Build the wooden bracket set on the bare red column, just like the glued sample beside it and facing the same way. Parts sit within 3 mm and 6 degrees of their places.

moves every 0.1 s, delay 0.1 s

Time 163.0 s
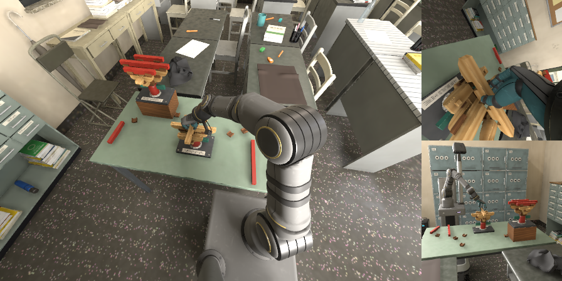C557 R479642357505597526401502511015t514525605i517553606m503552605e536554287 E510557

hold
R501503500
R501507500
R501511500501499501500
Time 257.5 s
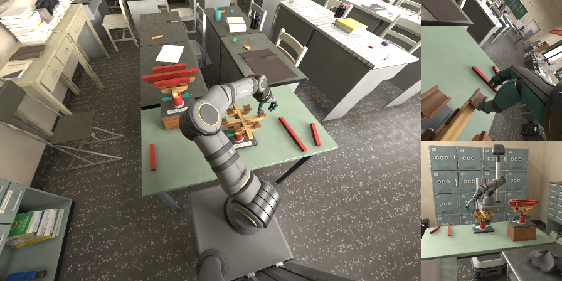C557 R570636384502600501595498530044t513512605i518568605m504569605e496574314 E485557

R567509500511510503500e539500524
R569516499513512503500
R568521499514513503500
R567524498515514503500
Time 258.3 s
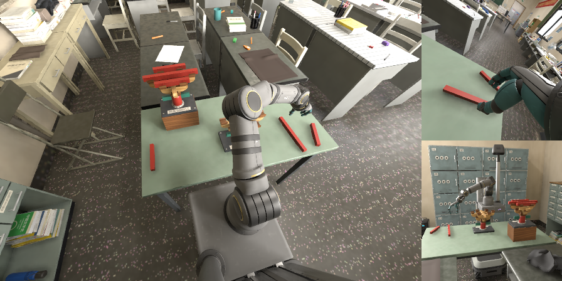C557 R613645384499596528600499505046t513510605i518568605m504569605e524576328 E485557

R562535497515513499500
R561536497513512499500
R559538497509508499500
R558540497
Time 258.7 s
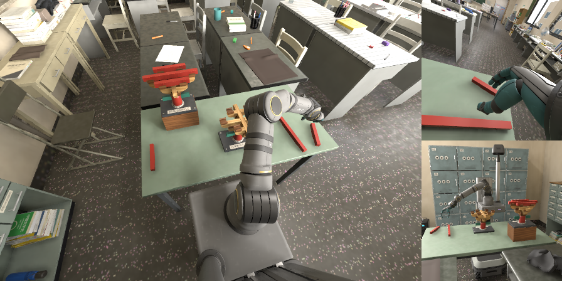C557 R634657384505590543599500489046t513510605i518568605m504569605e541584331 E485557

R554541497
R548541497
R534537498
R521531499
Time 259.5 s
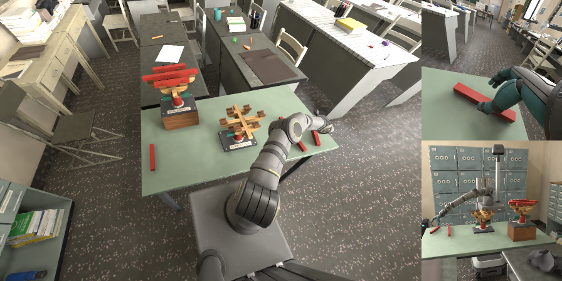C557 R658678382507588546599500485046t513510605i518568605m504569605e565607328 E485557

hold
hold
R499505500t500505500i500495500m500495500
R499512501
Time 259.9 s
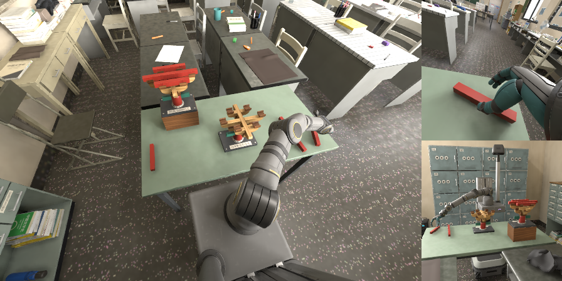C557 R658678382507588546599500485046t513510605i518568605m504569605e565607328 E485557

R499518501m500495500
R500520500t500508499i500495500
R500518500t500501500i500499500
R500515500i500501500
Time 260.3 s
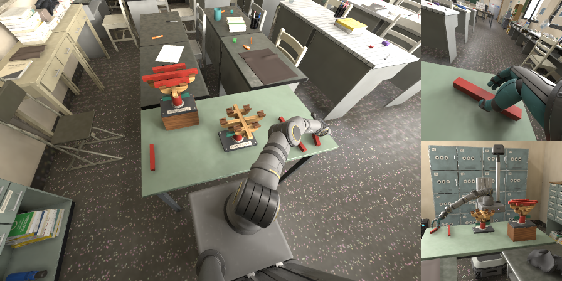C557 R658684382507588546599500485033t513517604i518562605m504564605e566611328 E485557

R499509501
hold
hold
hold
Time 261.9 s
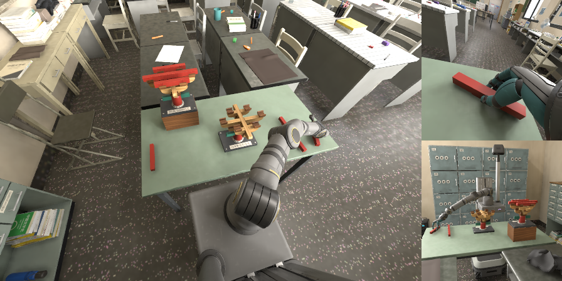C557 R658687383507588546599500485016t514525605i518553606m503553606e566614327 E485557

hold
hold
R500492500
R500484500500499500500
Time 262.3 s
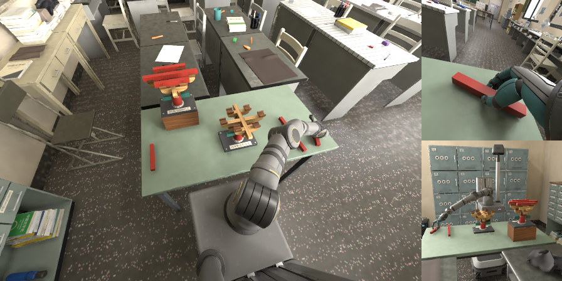C557 R658687383507588546599500485016t513525604i518553605m504553605e566614327 E485557

R499475500500495500500
R498469500500491500500e504467497
R495466500500488500500
R493468500500487500500
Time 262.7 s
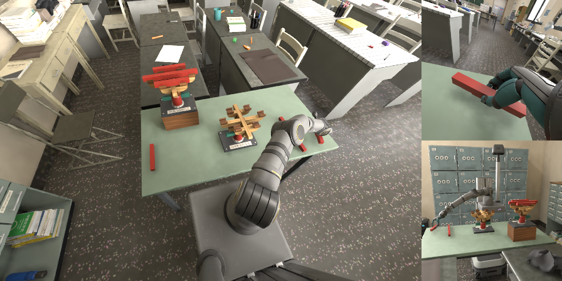C557 R658679383504588547600500492016t513525604i518553605m504554605e567607327 E485557

R493477500500490500500
hold
hold
hold
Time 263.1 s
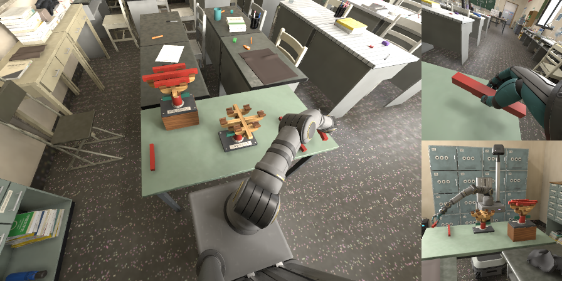C557 R656672383500588547600500502016t513525604i518553605m504554605e568596324 E485557

hold
R493487500500495500500
R486475499500489500500
R476463498500483500500
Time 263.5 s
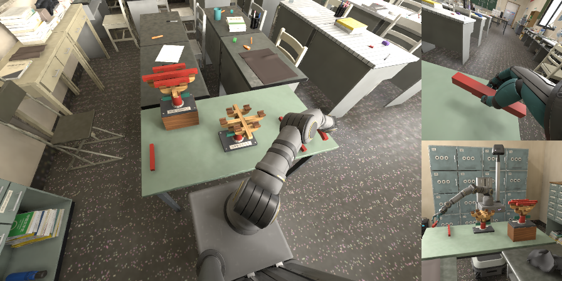C557 R655670383498588547600500505016t513525604i518553605m504554605e569595323 E485557

R468458498500479500500
R460457498499476501500e496450471
R455459498499475501500e492454473
R452463497499475501500e488459474
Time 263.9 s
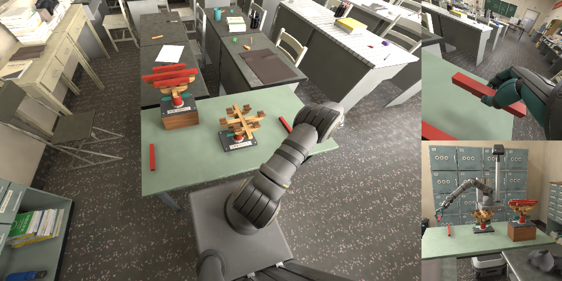C557 R644657382487588545596500528016t513525604i518553605m504554605e569579315 E485557

R450466496500476501500e487464475
R448470495500476501500e485468476
R447472495500476501500e483471478
R446474494500475501500e482475480
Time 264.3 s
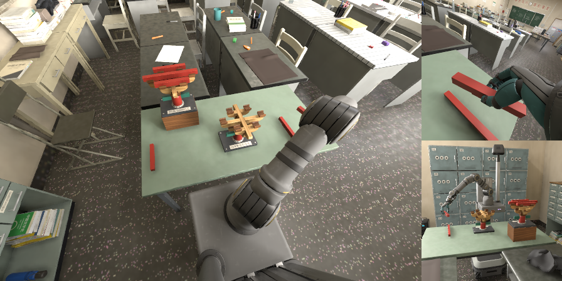C557 R629647381476588540586500550016t513525604i518553605m504554605e565566306 E485557

R446475494499475501500
R445477493499476501500
R444479493499476501500
R443481492499476501500
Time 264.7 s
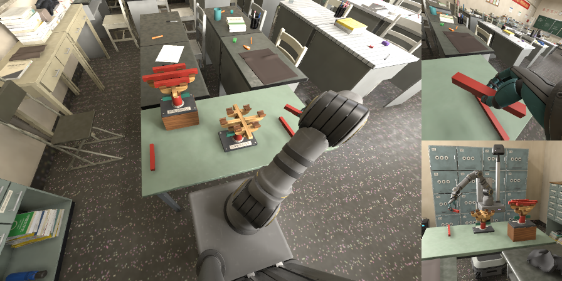C557 R608637378465589531567500575016t513525604i518553605m504554605e559558300 E485557

R443482492499476501500
R443484491499476501500
R443485491500475501500
R443487491500475501500
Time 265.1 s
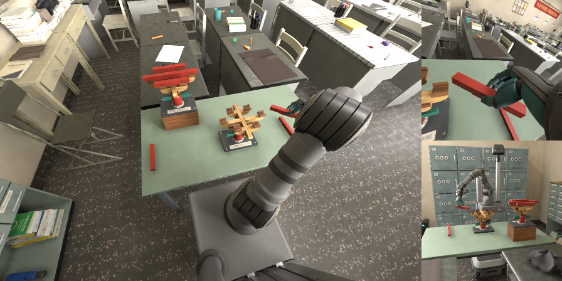C557 R589631375458589520544501590016t513525604i518553605m504554605e552552294 E485557

R443488490500476501500
R443490489499476501500
R443491488499476501500
R443494487499476501500
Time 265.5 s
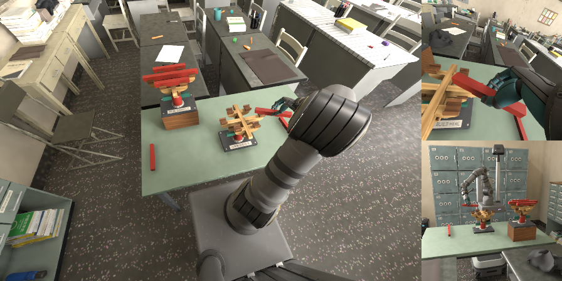C557 R570627371454589507517501599016t513525604i518553605m504554605e546549290 E485557

R444497487500476501500
R448503485500477500500
R454510485500479500500
R467515488499484500500
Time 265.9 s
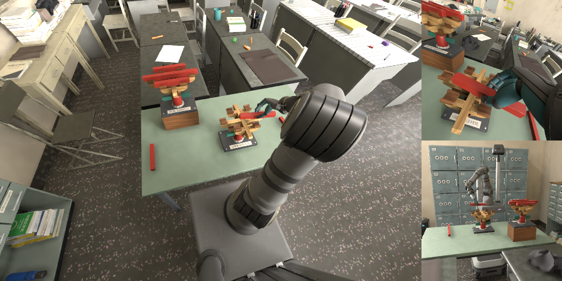C557 R551627366454589495490500599016t513525604i518553605m504554605e542547287 E485557

R481518493499489501500
R492513497499494501500
R498507499
hold
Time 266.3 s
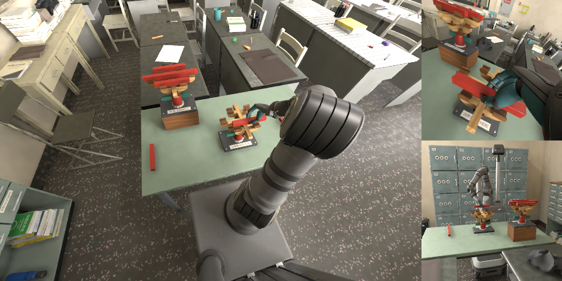C557 R545632363455588488477501597016t513525604i518553605m504554605e542547288 E485557

hold
hold
R500505501
R500510500
R500512500501500499500
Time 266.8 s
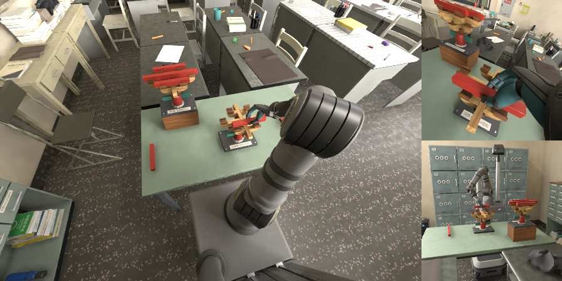C557 R545633363454588488477501597016t513525604i518553605m504554605e542548289 E485557

R500511500
R500509501
R500509501
R500509501
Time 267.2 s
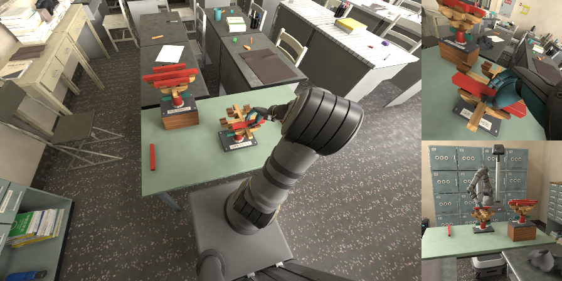C557 R545637363455589489477500597016t513525604i518553605m504554605e543548290 E485557

R500509500
R500507500
hold
hold
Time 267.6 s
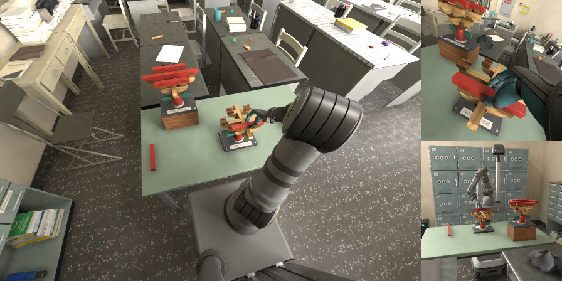C557 R545640363455589489477500597016t513525604i518553605m504554605e544549292 E485557

hold
hold
Rt497488500i500513500m501514500
Rt497483499i500511499m501512499
Rt498484498i499510498m501511498
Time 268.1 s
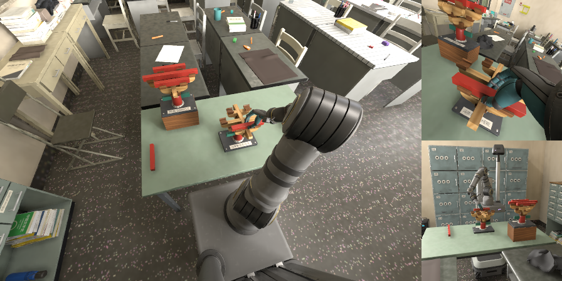C557 R545640363455589489477500597025t512521604i518558605m505559605e545549292 E485557

Rt499491499i500507499m499506499
Rt500501500i500502501m499501501
Rt500505502m499499502
Rt500506501i500498501m499497501
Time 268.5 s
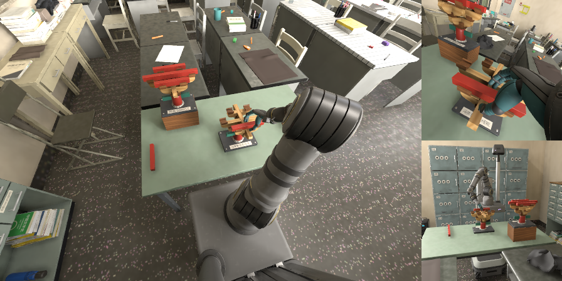C557 R545640363455589489477500597045t511510603i518566604m505567604e545549292 E485557

hold
hold
hold
R500490500t502500500i500499500m500499500
R498480501500499500500t502503500i500498500
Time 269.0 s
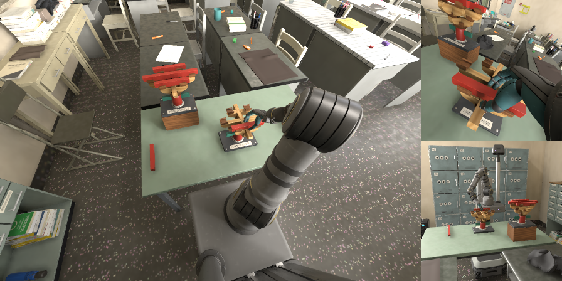C557 R545640363455589489477500597037t511515604i518565605m504564605e545549292 E485557

R488471505501494498500t502500500i500499500
R476469510501488497500t501499500
R457477514502483495500
R443490514502480494500
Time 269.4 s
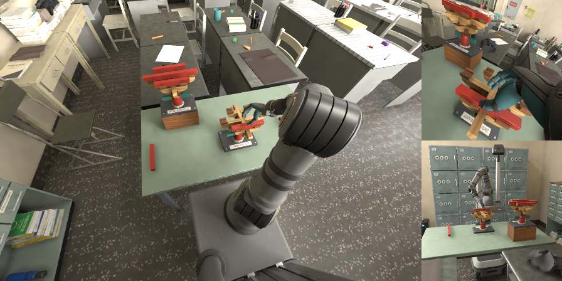C557 R540631365458590486469500595035t513516604i518563605m504564605e541547289 E485557

R434502511503479494500
R432510508503478495500
R431515504504478495500
R431519501504478495500
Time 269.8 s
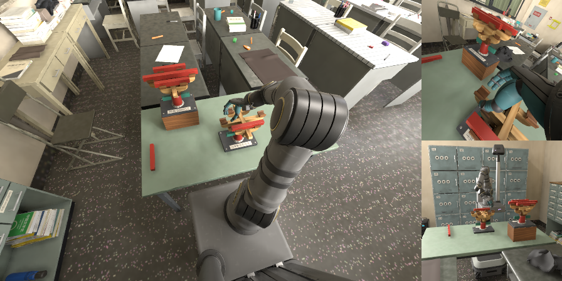C557 R519631368469593480447500585036t513515604i518563605m504564605e538548291 E485557

R432521498505478495500
R433522496505478495500
R433522494505478496500
R434523492505478496500
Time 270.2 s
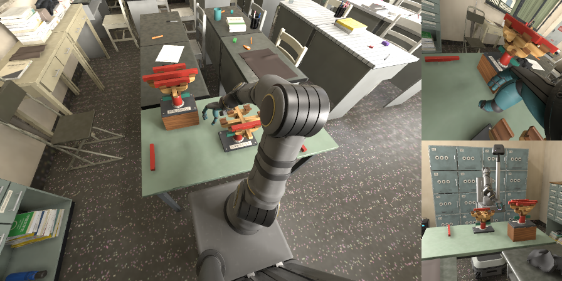C557 R496639368480596478427500568036t513515604i518563605m504564605e536550297 E485557

R434524491506478497500
R435525489506478497500
R436526488506478498500
R436526486506478498500
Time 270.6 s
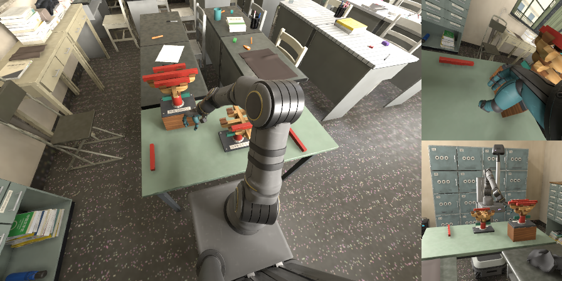C557 R474647365490598480412501547036t513515604i518563605m504564605e531554306 E485557

R437527484507478498500
R437527483507478498500
R439528481507478499500
R440529480507478500500
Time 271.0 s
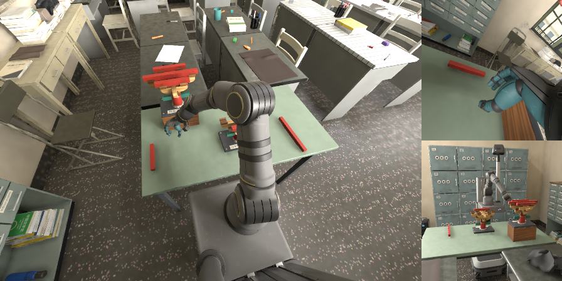C557 R453656359498599486402501522036t513515604i518563605m504564605e523561316 E485557

R441531478507478500500
R443532477507479501500
R447532476507480501500
R453532477506481501500
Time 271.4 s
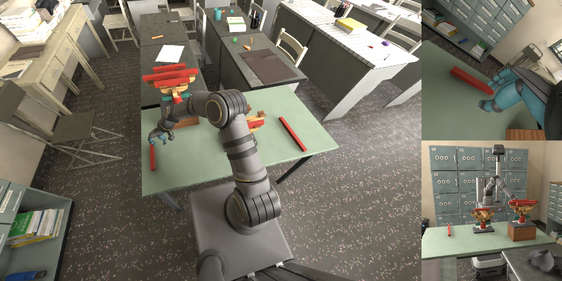C557 R433667352501600493400500496036t513515604i518563605m504564605e511572321 E485557

R466529481505484501500
R478525487504488501500
R490515493
R496507497501497501500
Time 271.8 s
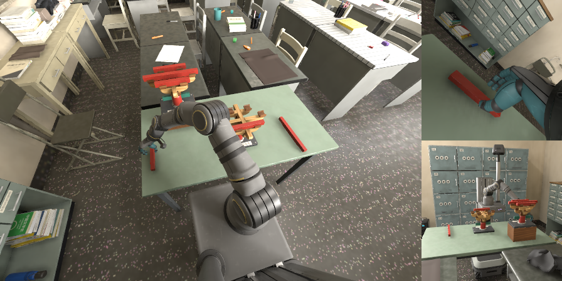C557 R422676347501600498402500480036t513515604i518563605m504564605e501582323 E485557

hold
hold
hold
R501505500
R501512500501500500500
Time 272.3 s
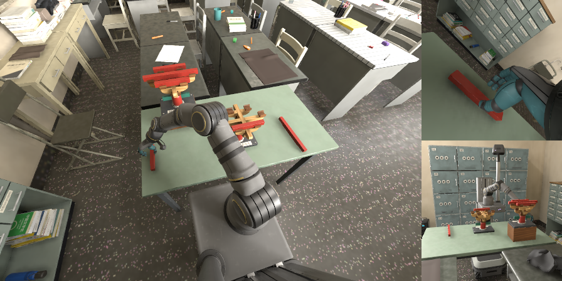C557 R421678346500600499403500477036t513515604i518563605m504564605e500584324 E485557

R500517500
R500518500
R500517500
R501514500
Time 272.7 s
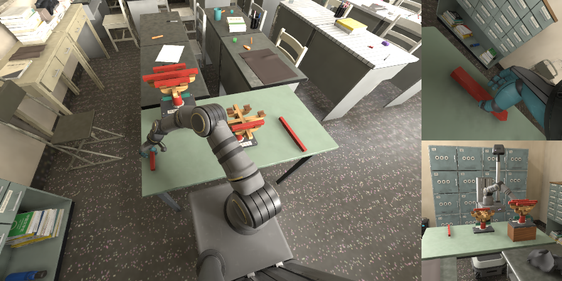C557 R421683346500600500403500477036t513515604i518563605m504564605e499587325 E485557

R501509500
hold
R501501501
hold
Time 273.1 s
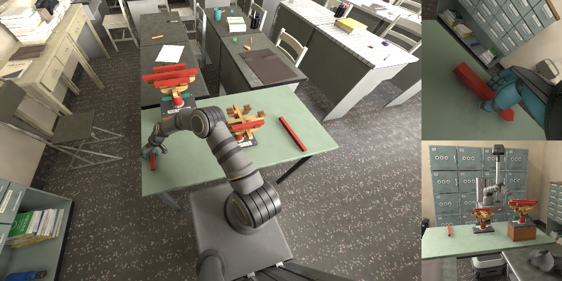C557 R421687346500600500403500477036t513515604i518563605m504564605e499590326 E485557

hold
hold
Rt501511500i500490500m500490500
hold
hold
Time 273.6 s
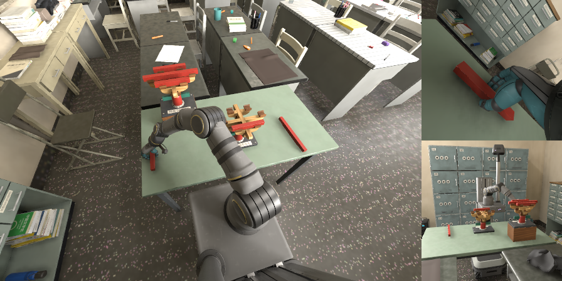C557 R421687346500600500403500477027t513520604i518559605m504559605e499590326 E485557

hold
Rt500504500i500498500m500498500
Rt500506500i499497500m500497500
Rt500507499i499496500m500496499
Rt500509499i499495500m499495499
Rt500510497i500494499
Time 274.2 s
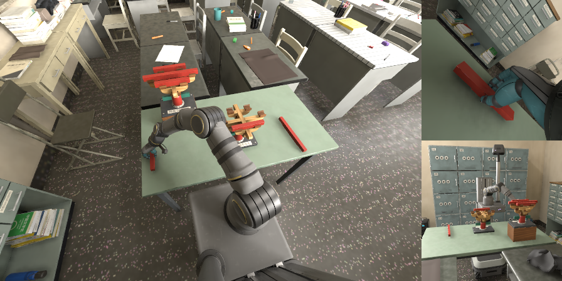C557 R421687346500600500403500477017t514525605i517554606m504554606e499590326 E485557

Rm500495498
hold
hold
hold
R501492500
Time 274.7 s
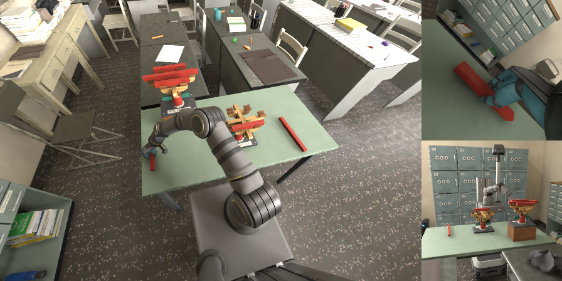C557 R421687346500600500403500477016t513525605i518553606m503553606e499590326 E485557

R501484501
R505473503
R510467506500501500500
R516465509500505500500
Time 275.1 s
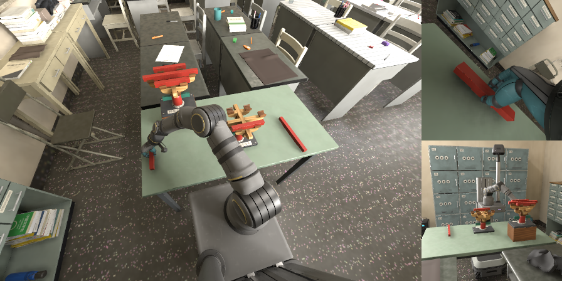C557 R421683346500600500403500477016t513525605i518553606m503553605e500587325 E485557

R520468511499508500500
R516478509499507500500
hold
R503496502
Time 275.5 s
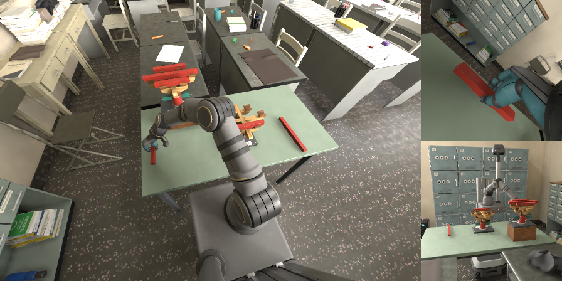C557 R427672349500600500401500484016t513525605i518553606m503553605e505578323 E485557

hold
hold
hold
R512489506500505500500
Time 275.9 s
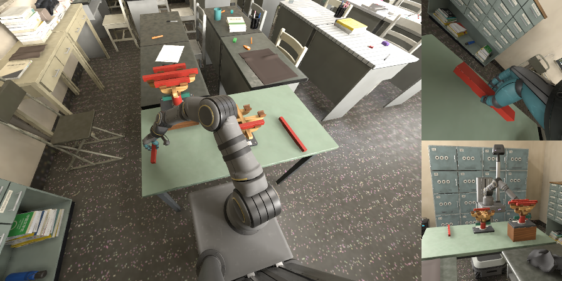C557 R427671350500600499401500485016t513525605i518553606m503553605e506578323 E485557

R524479513500511500500
R539469521500517501500
R548465524499520501500
R553464527499522501500
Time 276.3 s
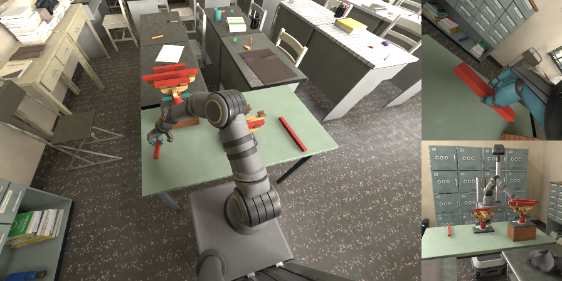C557 R435665354499600500400499498016t513525605i518553606m503553605e511572322 E485557

R556466527499523500500
R557468527499523500500
R559469527499523500500
R560470526499522501500
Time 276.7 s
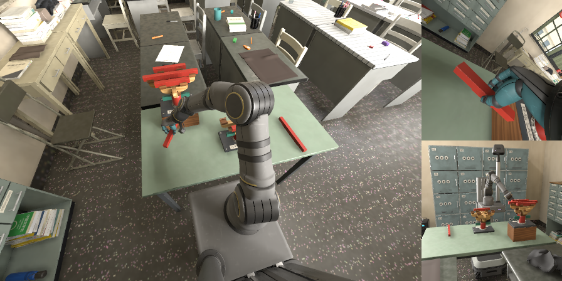C557 R454653363498600499403499524016t513525605i518553606m503553605e522561315 E485557

R560471525499522501500e517479473
R561473525499523501500
R561474525499523501500
R562475525500523501500
